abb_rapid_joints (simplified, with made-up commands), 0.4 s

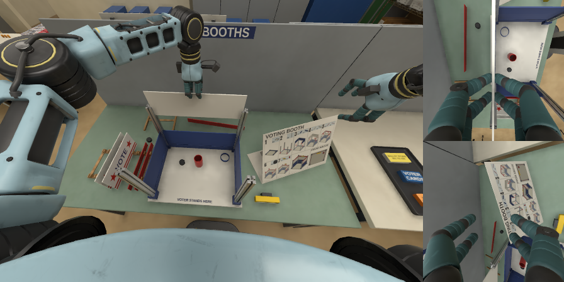R joints 113 89 -97 119 -101 79 32, 487 -398 478, 52 -7 -85, -85 0 -52, 56, tips 19 -37 131, 19 36 131, -19 36 131, -19 -36 131. L joints 104 18 -101 64 104 -89 45, 576 98 421, 2 0 -100, -100 0 -2, 0, tips 19 6 130, 19 -7 130, -19 -7 130, -19 6 130. Torso joints 811. Base. Camera 125 3 778, 55 4 -83, 7 -100 0
T_ROB_R: MoveAbsJ [113.1,88.8,-96.8,119.1,-101.4,78.9,32.0], v10, fine, tool0;
T_ROB_R: g_MoveTo 56.5;
T_ROB_R: Set_thumb [19.1,-36.6,130.9];
T_ROB_R: Set_index [18.6,36.1,130.8];
T_ROB_R: Set_middle [-18.6,36.2,131.2];
T_ROB_R: Set_ring [-18.6,-36.2,130.9];
T_ROB_L: MoveAbsJ [103.8,17.9,-101.3,64.1,103.8,-88.6,45.1], v10, fine, tool0;
T_ROB_L: g_MoveTo 0.0;
T_ROB_L: Set_thumb [18.5,6.3,129.8];
T_ROB_L: Set_index [18.6,-6.9,130.3];
T_ROB_L: Set_middle [-18.6,-6.7,130.4];
T_ROB_L: Set_ring [-18.6,6.5,130.1];
Set_torso [810.5];
Set_base [0.0,0.0,0.0];

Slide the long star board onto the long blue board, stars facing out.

T_ROB_R: MoveAbsJ [113.1,88.8,-96.8,119.2,-101.5,78.9,32.0], v10, fine, tool0;
T_ROB_R: g_MoveTo 56.9;
T_ROB_R: Set_thumb [19.1,-37.1,130.9];
T_ROB_R: Set_index [18.6,36.5,130.7];
T_ROB_R: Set_middle [-18.6,36.6,131.2];
T_ROB_R: Set_ring [-18.6,-37.0,130.9];
T_ROB_L: MoveAbsJ [96.0,18.1,-105.2,65.6,99.7,-79.3,46.3], v200, fine, tool0;
T_ROB_L: Set_thumb [18.5,-17.3,115.2];
T_ROB_L: Set_index [18.6,30.0,100.6];
T_ROB_L: Set_middle [-18.6,30.6,100.2];
T_ROB_L: Set_ring [-18.6,-30.0,100.8];
